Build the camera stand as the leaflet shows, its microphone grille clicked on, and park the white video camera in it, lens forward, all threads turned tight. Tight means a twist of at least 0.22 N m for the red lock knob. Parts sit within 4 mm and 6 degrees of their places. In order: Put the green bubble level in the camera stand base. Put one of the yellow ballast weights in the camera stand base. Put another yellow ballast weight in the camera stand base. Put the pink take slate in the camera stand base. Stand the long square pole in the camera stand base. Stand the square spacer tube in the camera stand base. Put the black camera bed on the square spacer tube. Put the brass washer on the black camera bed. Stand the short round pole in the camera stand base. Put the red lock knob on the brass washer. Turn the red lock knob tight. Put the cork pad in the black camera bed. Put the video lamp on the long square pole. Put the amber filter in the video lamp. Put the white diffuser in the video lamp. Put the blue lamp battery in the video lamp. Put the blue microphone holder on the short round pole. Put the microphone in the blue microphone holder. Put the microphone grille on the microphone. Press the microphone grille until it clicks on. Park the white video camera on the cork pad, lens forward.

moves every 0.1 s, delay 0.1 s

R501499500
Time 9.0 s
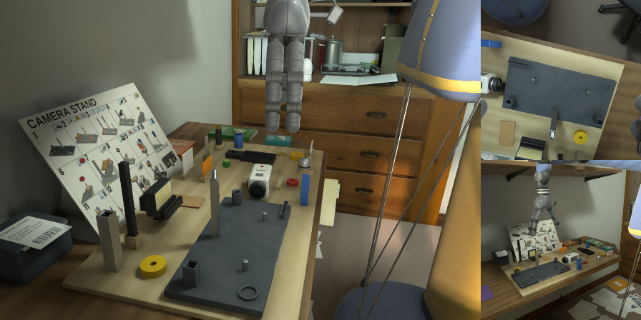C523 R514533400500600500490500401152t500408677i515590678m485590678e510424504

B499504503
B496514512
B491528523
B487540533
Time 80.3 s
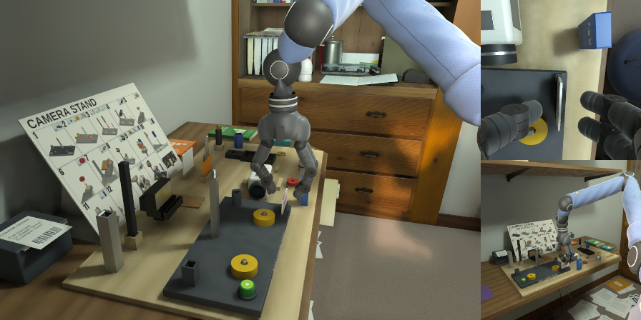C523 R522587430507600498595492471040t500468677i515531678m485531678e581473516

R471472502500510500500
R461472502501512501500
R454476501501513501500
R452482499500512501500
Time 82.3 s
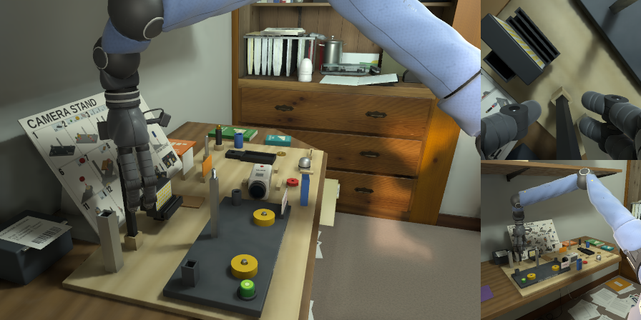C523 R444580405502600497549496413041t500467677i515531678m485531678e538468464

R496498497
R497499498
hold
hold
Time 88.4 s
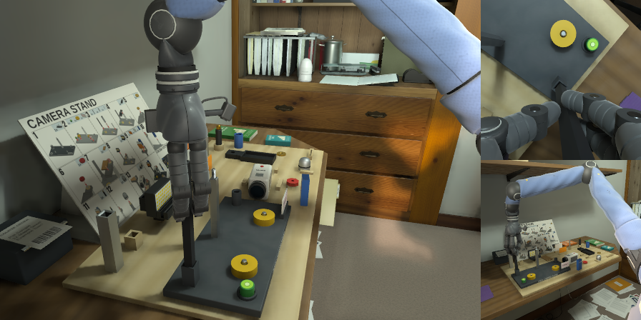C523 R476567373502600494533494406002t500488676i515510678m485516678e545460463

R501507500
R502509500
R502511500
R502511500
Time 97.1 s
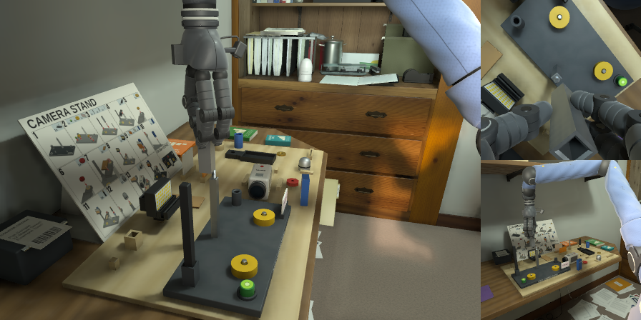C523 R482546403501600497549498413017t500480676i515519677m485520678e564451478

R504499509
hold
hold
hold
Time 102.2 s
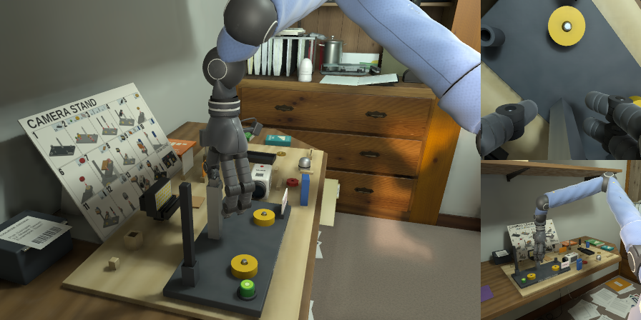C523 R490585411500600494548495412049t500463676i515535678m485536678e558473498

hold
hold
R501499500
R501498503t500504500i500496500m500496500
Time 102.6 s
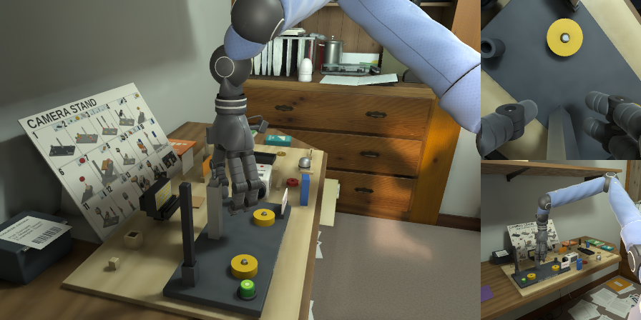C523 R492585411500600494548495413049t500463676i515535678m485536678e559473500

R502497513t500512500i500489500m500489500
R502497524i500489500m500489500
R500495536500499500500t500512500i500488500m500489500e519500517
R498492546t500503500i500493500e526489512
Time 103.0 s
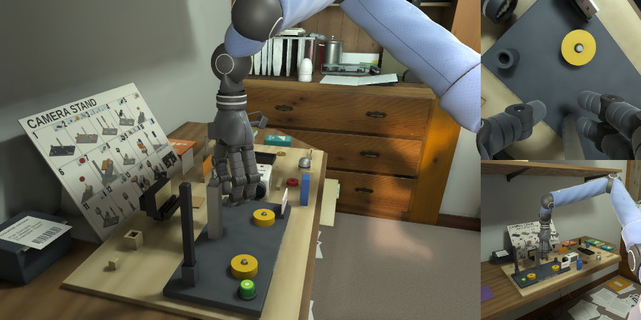C523 R492584419500600494548494413029t500474676i515526678m485526678e562475505

R495489549t500508498i500494499m500495499e525492513
R493490549501500500500t500503500i500498500m500498500
R491491549t500504500i500496500m500496500e517498509
R491491549t500501501e520482497
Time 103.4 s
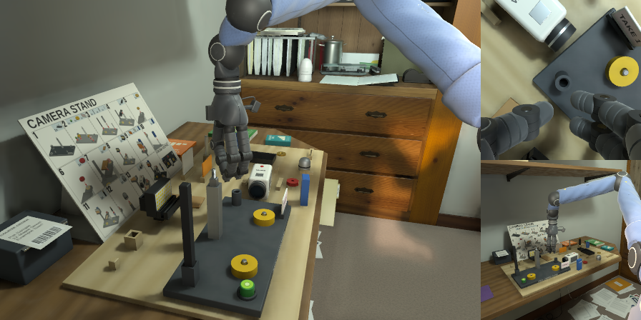C523 R489581441501600493549494413017t500481676i515519678m485521678e574473512

R491489548502500500500t500504499i500496499m500497499e518479493
R490488548t500515494i500489496m500489496e512489497
R489491549501500500500t500503499i500498500m500498500
R489492549t500506498i500495499m500494499
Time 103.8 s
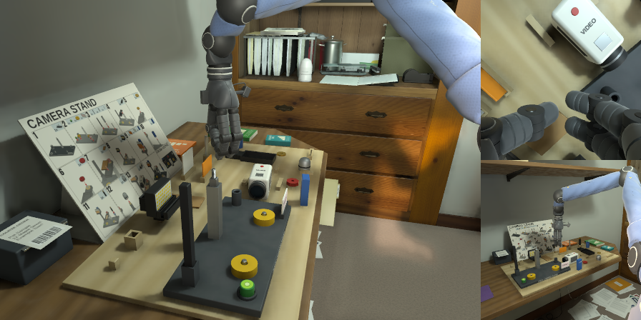C523 R484577462501600494549494413001t500489673i515512676m485513676e582467512

R489492548t500491504i500506503m500504503
R488492547t500493503i500505502
R488493547502500500500
R488494547m500502500
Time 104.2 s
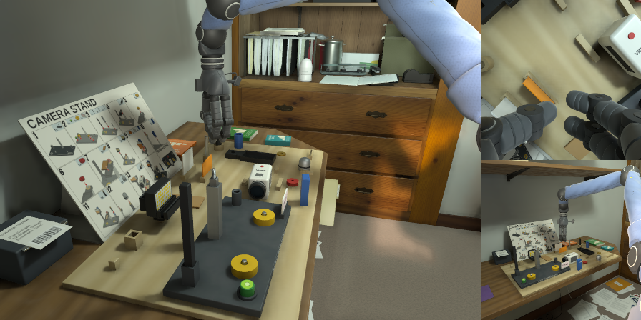C523 R479574484502600494549494413009t500483676i515516678m485515678e585466513

R487496548
R487499548501500500500
R488504546
R489507539501499500500
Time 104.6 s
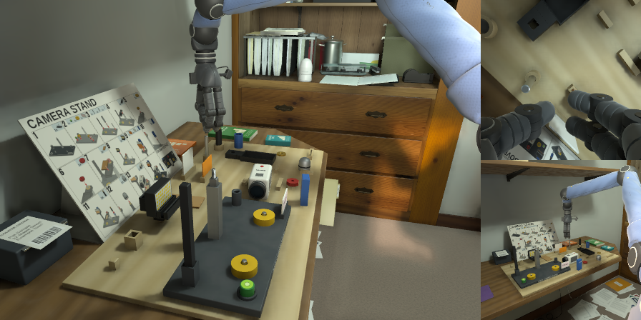C523 R473574505503600494549494413012t500482677i515517678m485516678e582465511

R492508527502499500500
R496510515
R499512505
R501515501
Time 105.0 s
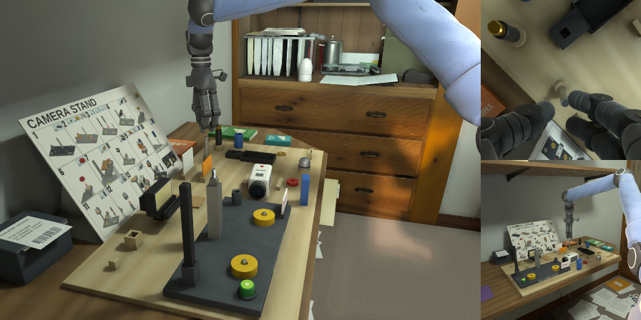C523 R469578516503600495550495413012t500482677i515517678m485516678e578468510

R502515500
R502514499
R501511499
R501508499
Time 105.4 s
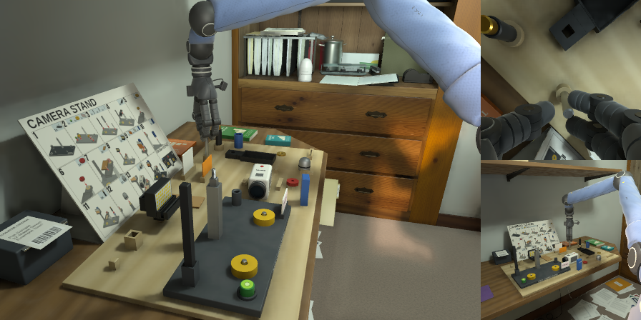C523 R469585516503600496550495413012t500482677i515517678m485516678e577472513

R501504499
R502502500
hold
hold
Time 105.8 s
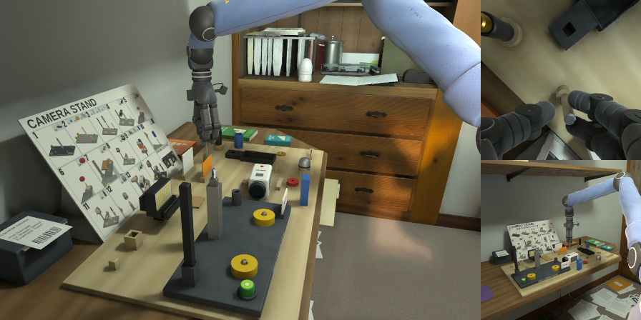C523 R469588516503600496550495413012t500482677i515517678m485516678e576473514

R501498499
hold
hold
R501499499t500504500i500495500m500496500
R501499499499500500500t500505500
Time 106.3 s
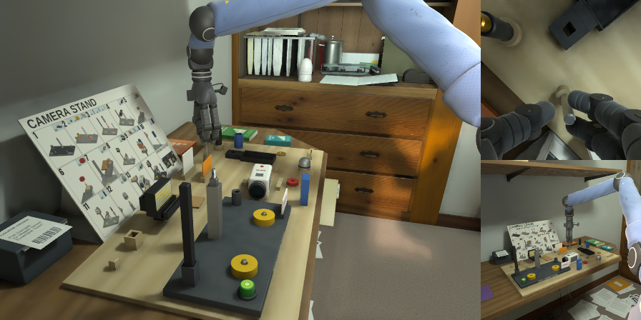C523 R469588516503600496550495413012t500482677i515517678m485516678e576473514

Rt500505500i500494500m500495500
R502498499t500505500i500494500m500495500
Rt500505500i500494500m500495500
Rt500504500m500495500
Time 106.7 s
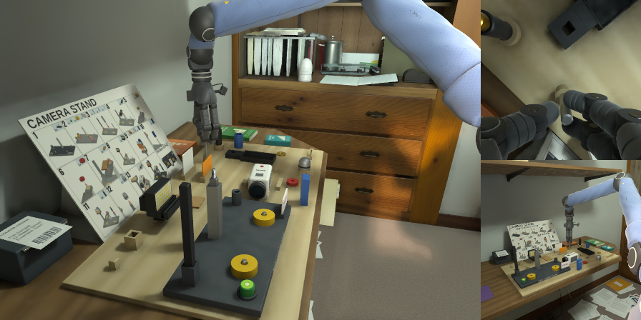C523 R469588515503600495550494413001t500488677i515511679m485512678e576474514

Rt500502498i500498498m500499499
Rt500504497i500497497m500498498
Ri500497498m500498498
Rt500505498i500497499m500497499
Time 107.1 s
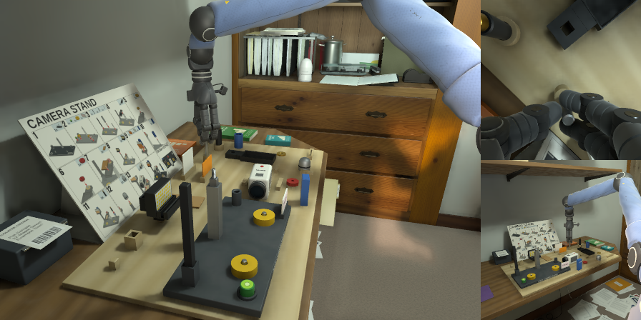C523 R469588515503600495550494413000t500490676i515507677m485509678e576474514

R501496500
R501492500
R501487499
R502483499m500498499
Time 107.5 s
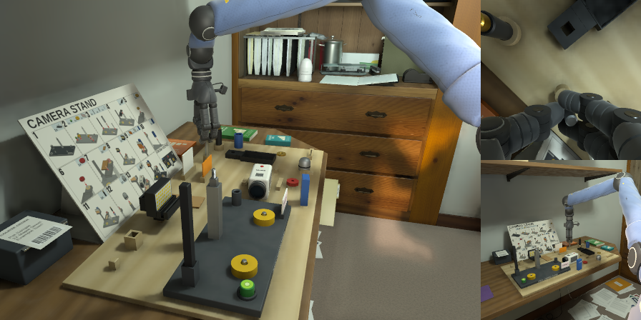C523 R469587515503600495550494413000t500492675i515506677m485508677e577473514

R502482500e498493493
R502481499e497492492
R503480494
R505478487
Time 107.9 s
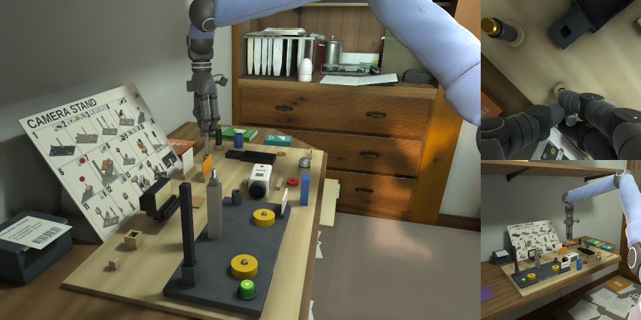C523 R469580515503600495550494413000t500492675i515506677m485508677e578469511

R509476474
R513475462
R516479455
R518485450
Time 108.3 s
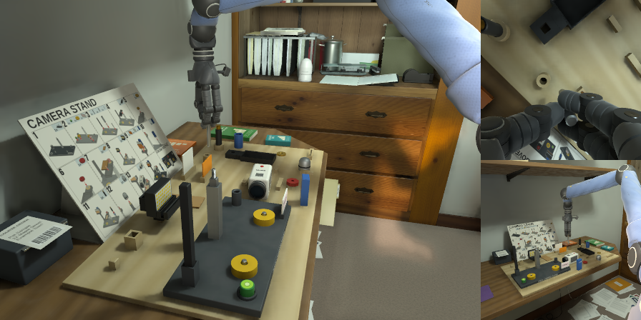C523 R473571505503600496549495413000t500492675i515506677m485508677e582463508

R518491448
R518495447
R518498448
R519501447e498502500
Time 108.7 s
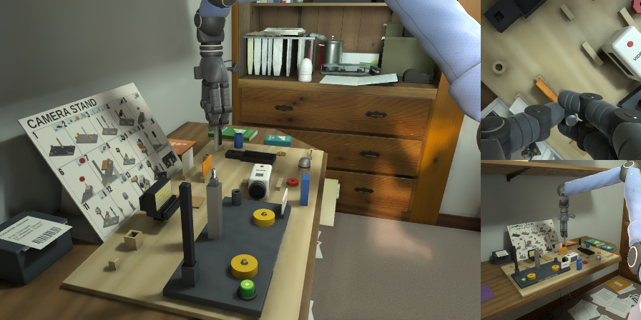C523 R480567483502600496550496413000t500492675i515506677m485508677e586461509

R519503447
R518504447
R518506448
R517508450
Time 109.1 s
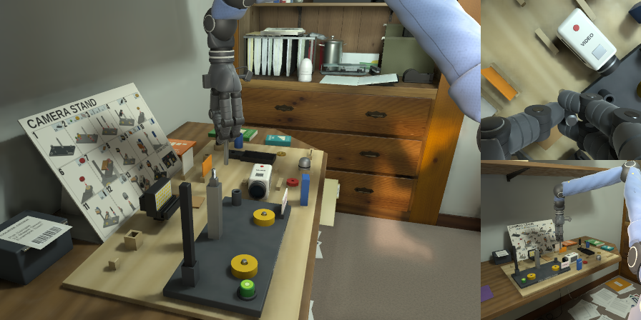C523 R488568460502600496550496413000t500492675i515506677m485508677e586461508

R514508457
R510507468
R506504483
hold
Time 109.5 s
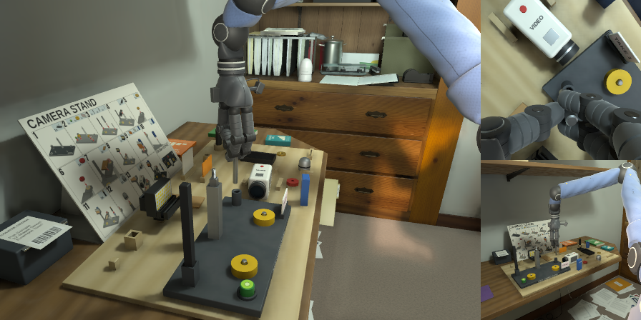C523 R493572442503600497550496413000t500492675i515506677m485508677e581462507

hold
hold
R501500500498500501500
R501502501497500502500
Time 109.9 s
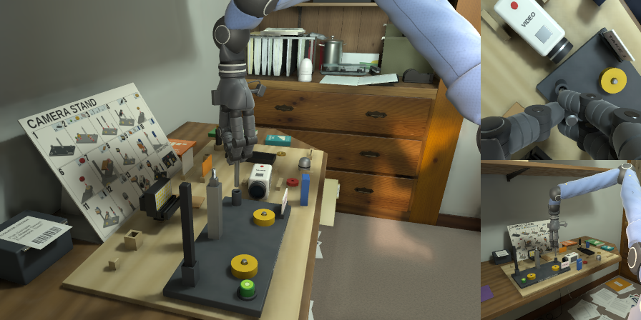C523 R494573440503600496550495413000t500492675i515506677m485508677e581463507

R501503502497500503500
R501503501497500503500
R502502500498500502500
R502501500
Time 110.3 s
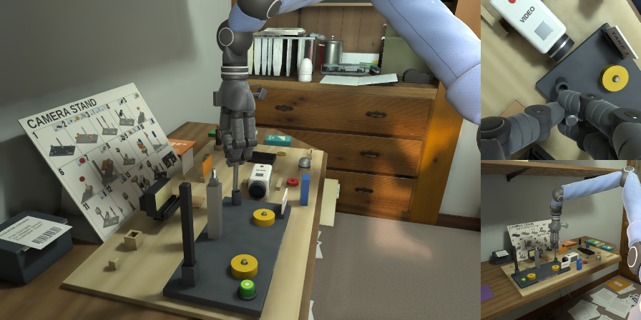C523 R494574441499600491550493414000t500492675i515506677m485508677e583468513

R501502500
R501503499
R501504499
R501504500
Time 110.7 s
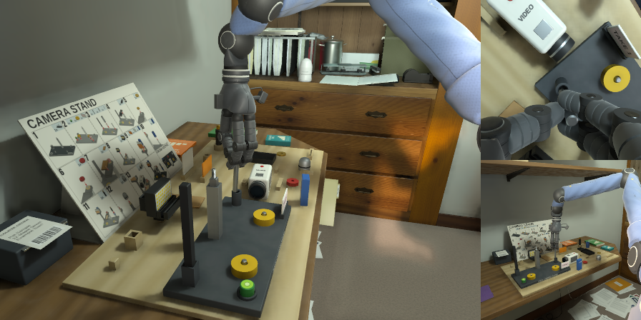C523 R494576441499600490550492414000t500493675i515506677m485507677e583469514

R501507500
R501510500
R502511500
R502509500
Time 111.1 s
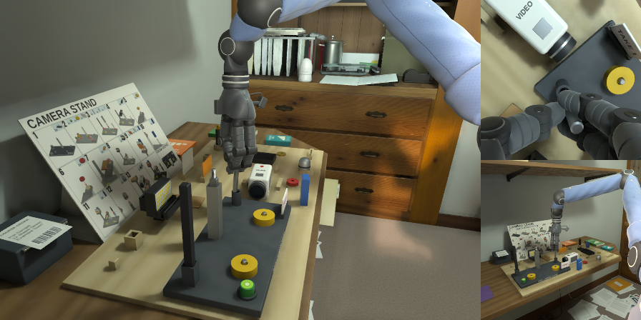C523 R493580441499600490550492414000t500493675i515506677m485507677e581471515

R502507499
R501505499
R501504500
R501503500
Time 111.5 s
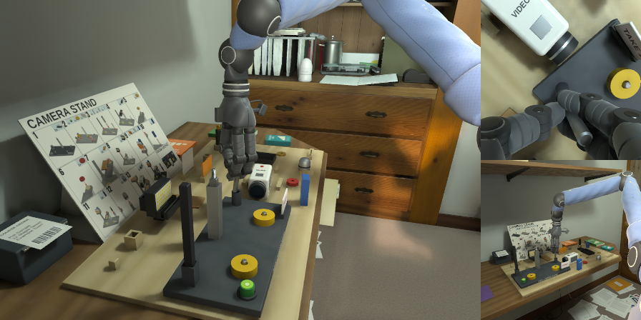C523 R494583441499600490550492414000t500493675i515506677m485507677e580473516

R502500500
R501497500t500499500i500500501m500501500
R501496500
Rm500501501e500498499
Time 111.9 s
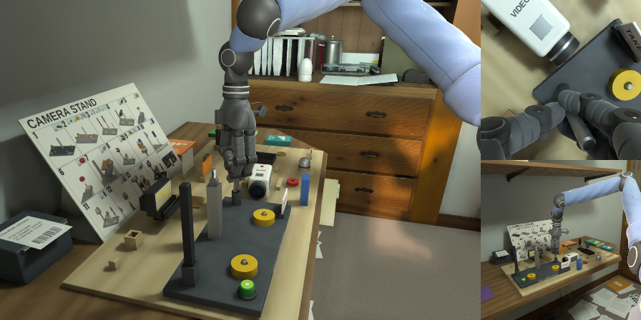C523 R494584441499600490550492414000t500493675i515506677m485507677e580474516

Rt500501500i500499499m500499500
Rt500503499i500497498m500498499
hold
Rt500503499
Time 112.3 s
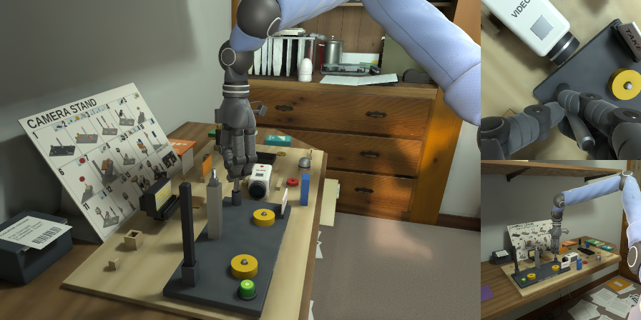C523 R494584441499600491550492414000t500492675i515506677m485508677e580472516

Rt500500501i500501500m500501500
Rm500501501
Rt500494501i500506501m500506501
Rt500482502i500518502m500517502
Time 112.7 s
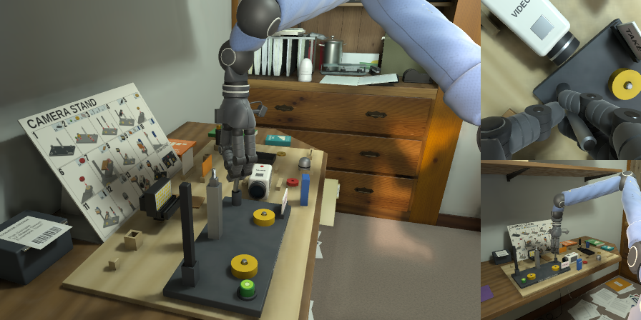C523 R494584441499600490550492414000t500492676i515507677m485508677e580472516

Rt500472501i500528501m500524501
Rt500475500i500524500m500525500
R501498499i500521499m500520499
R501496499i500514499m500514499
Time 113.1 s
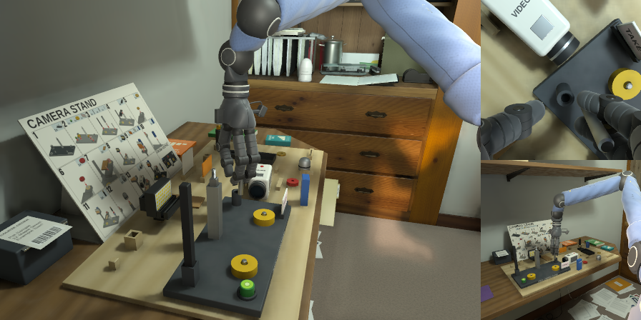C523 R494584441499600490550492414040t500467677i515530679m485530678e580472516

R501492500i500510499m500509499
R502487500i500505499
R502482500i500501499m500502500
R501480500i500499500m500499500
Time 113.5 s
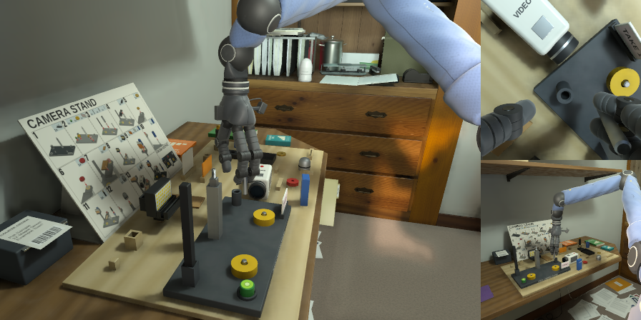C523 R494581441499600490550492414060t500461677i515544677m485544677e581471515

R501481503500502500500i500497500m500497500
R501484507501504500500i500496501m500496501
R501486519501506499500i500496501m500496501
R502488531501509499500i500496501m500496501
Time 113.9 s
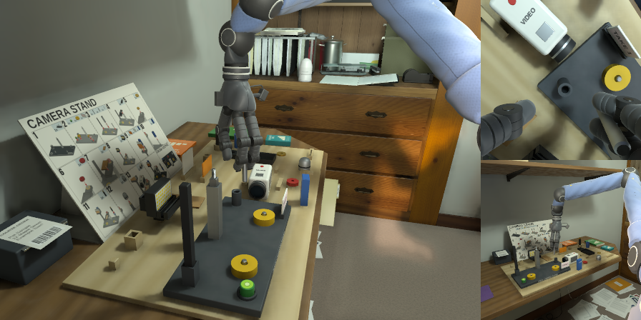C523 R494574443498600491547493412058t500461677i515542677m485542677e584468514

R503494543501511499500i500496500m500496500
R502500551502512500500
R502505554502513500500i500498500m500497500
R502509553502512499500i500498500e514505510
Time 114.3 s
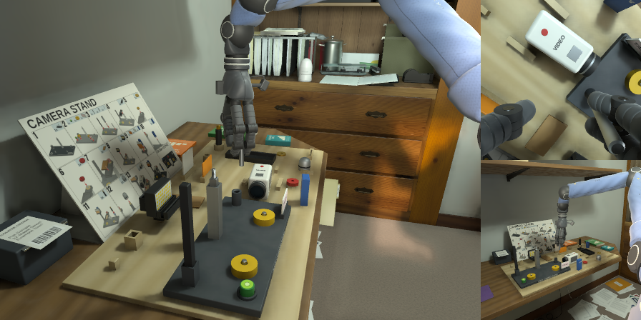C523 R494572461498600492533493406054t500461677i515538678m485538678e592469519

R501511553502512499500
R501513553503513499500
R501515552502513500500
R501516552502513500500i500501500m500501500
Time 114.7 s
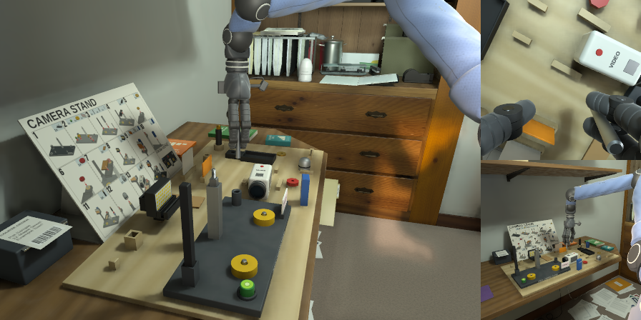C523 R494577484498600494514494401052t500461677i515536678m485536678e599471524

R501518552502514499500
R499519550502515499500
R498521549502515499500i500501500m500501500
R498522548502516499500
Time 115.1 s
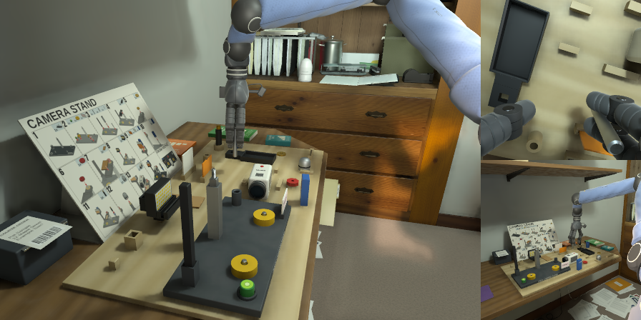C523 R493586507499600495493495400053t500461677i515537678m485537678e602476528

R498521539502514499500i500501500
R498519528502512500500m500501500
R499511515502507500500
hold
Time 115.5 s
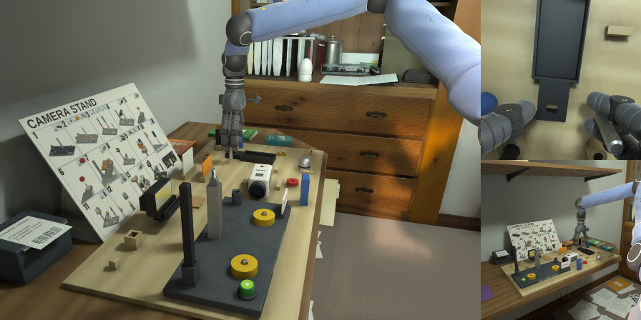C523 R492595524500600497472497404054t500461677i515537678m485537678e600482531

hold
hold
hold
R501506500
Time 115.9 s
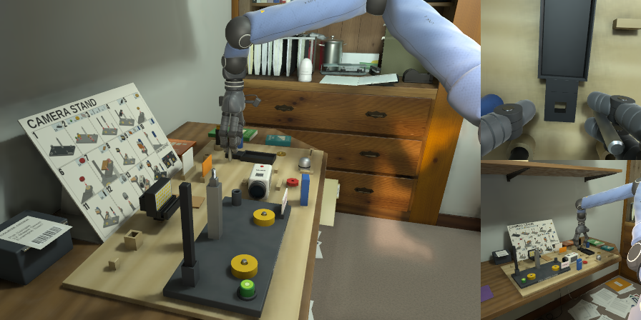C523 R492596526500600498470498405054t500461677i515538678m485538678e600482531

R501513499
R501513499
R501509499
R501505500501501501500
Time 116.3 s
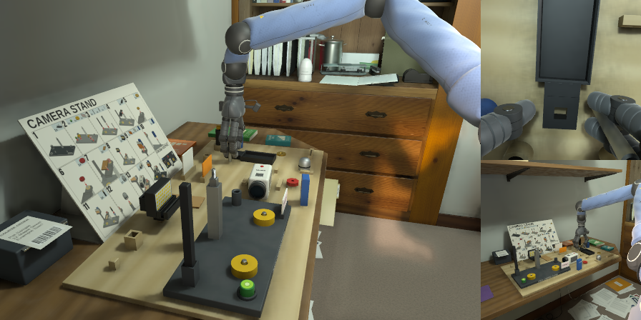C523 R492601526500600498470498405054t500461677i515538678m485538678e599484533

R501503500
R501502500500500500500
hold
Rm500500499
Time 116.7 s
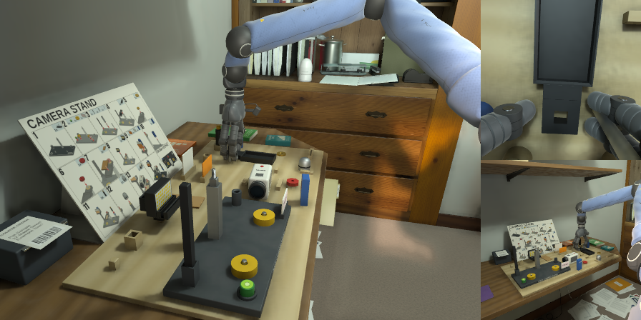C523 R492603526499600498470498405054t500461677i515538678m485538678e599485533

hold
Rt500504500i500496500m500496500
Rt500505500i500495500
R501500500500499500500
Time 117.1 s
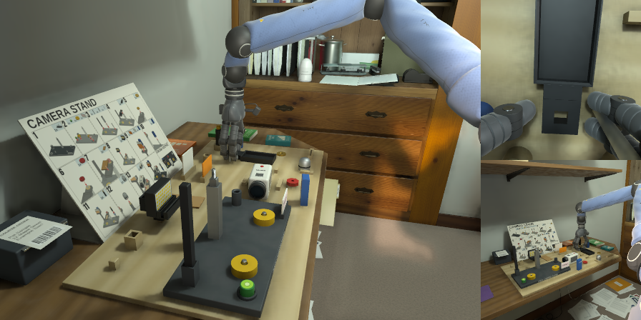C523 R492603526499600498470498405053t500461677i515537678m485537677e599485533

Rt500505500i500495500m500496500
R501500499500500500500t500505500i500495500m500495500
Rt500505500i500495500
Rt500506500i500495500m500496500
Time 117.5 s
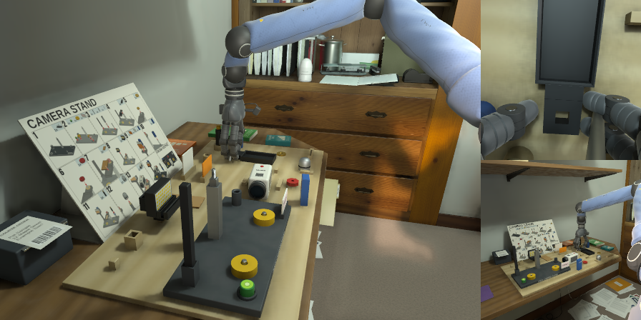C523 R492603526500600499470499405045t500464677i515532678m485532678e598485533

Ri500495500m500496500
Rt500506499i500495500m500496500
R501501498t500503499i500499500m500496500
Rt500502499i500501500m500496500
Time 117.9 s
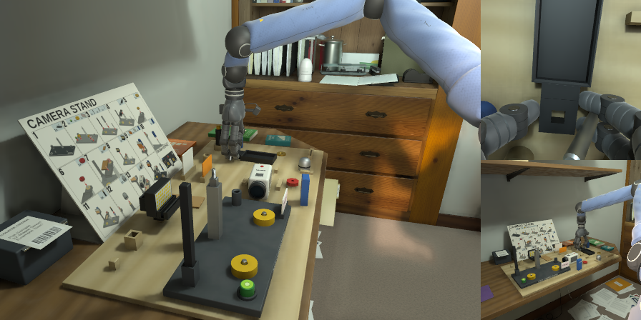C523 R492603526500600500470499405038t500466677i515527678m485527678e598485533

Ri500499499m500501500
R501500499t500515496i500489497m500492498
R501498499t500527491i500480494m500483494
R501495499t500535486i500474491m500476491
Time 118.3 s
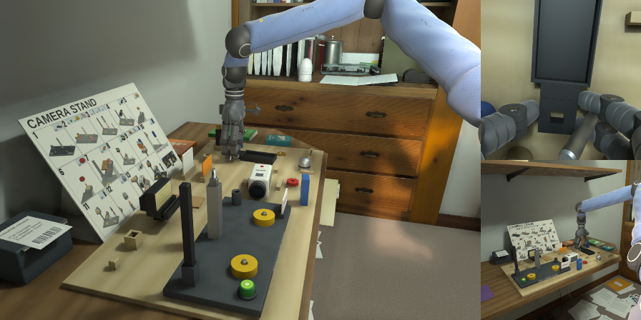C523 R492603526500600499470499405036t500467677i515526678m485526678e598485533

R501489499t500532487
R501485498t500532487i500474490m500475491
R501482494
R500481488
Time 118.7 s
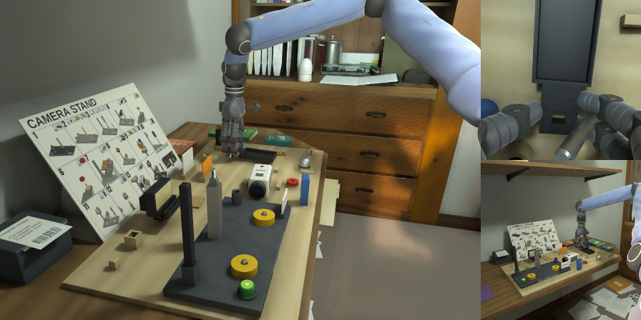C523 R492600525500600499470499405033t500470676i515526678m485525678e599484532

R500476474e496489492
R499472460e494475481
R499471453e492475480
R500472449e491485486
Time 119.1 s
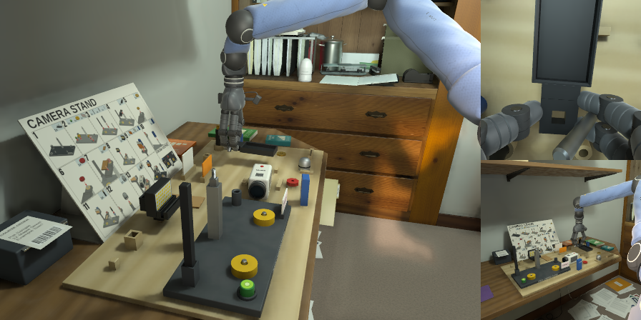C523 R491591515499600499470499405033t500470676i515526678m485525678e599476527

R499475450499499500500e490492491
R499477451e489494491
R499477449
R499476449e488484481
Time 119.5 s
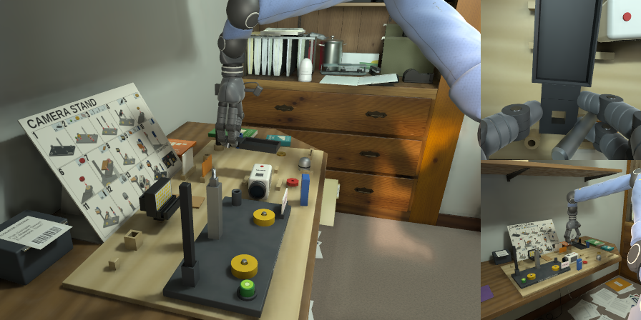C523 R491580493499600499471499404033t500470676i515526678m485525678e596470522

R499476449499499500500e489475473
R499477448e488480476
R499478449
R498479449
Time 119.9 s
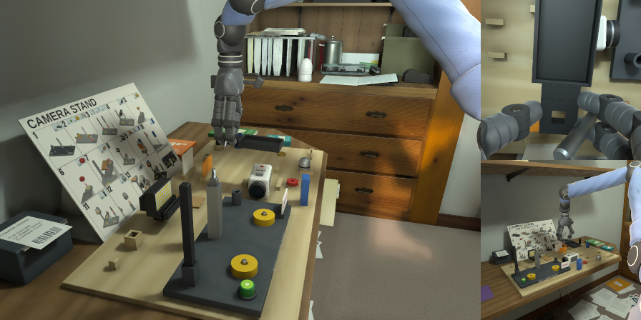C523 R490570470499600500472500404033t500470676i515526678m485525678e592460511

R498480449
R498480448499499500500
R498480448e479497483
R498481447
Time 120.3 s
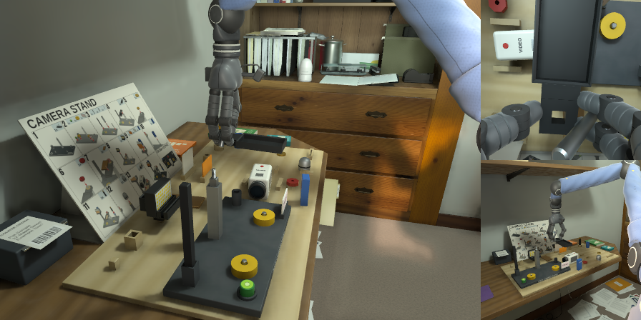C523 R489562448499600500472500404033t500470676i515526678m485525678e585455502

R497485447
R497488446
R497494445
R496499448
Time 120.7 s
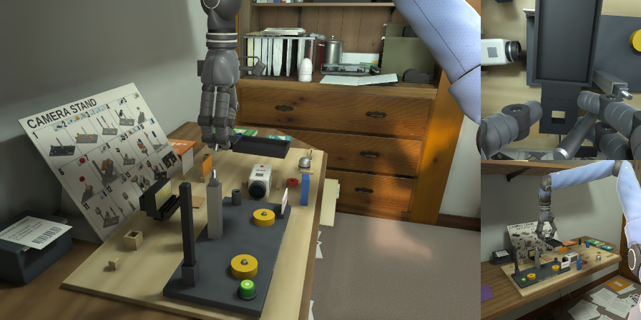C523 R487556425499600500472500404033t500470676i515526678m485525678e577451491

R497504459
R498506471e479509492
R500504486e485511502
hold
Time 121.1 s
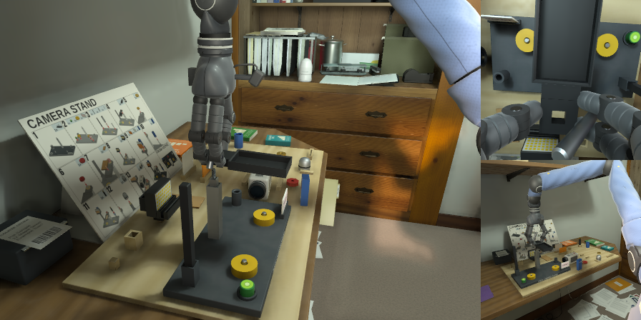C523 R486558406499600500472500404033t500470676i515526678m485525678e568451481

R502498500499499500500
hold
hold
R501499500
